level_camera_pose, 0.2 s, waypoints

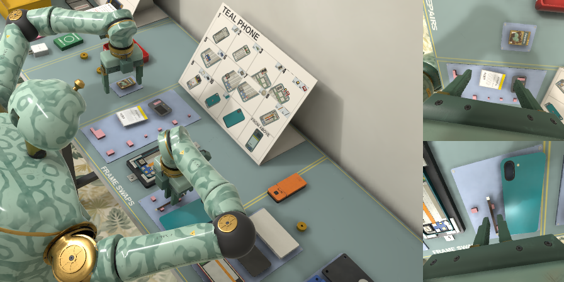R 7 1110 808, 0 100 0, 62 0 -78, 17. L -159 1041 1158, 1 100 -1, 87 0 49, 91. Base. Camera 1145, 7 74 67, 99 -10 0
R502778452500600500562500422017 L460760539501600499587500549091 B500500500

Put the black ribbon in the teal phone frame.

R501781452501600500561500421017 L460760539501600499587500549092
